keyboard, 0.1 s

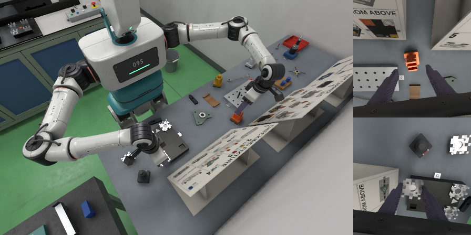R -79 705 261, 14 99 9, -57 1 82, 50. L 313 694 519, -12 99 12, -70 0 -71, 73. Base. Camera 1630, -2 83 55, 100 2 0

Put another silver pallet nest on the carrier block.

R> d2 f10 w8 x10
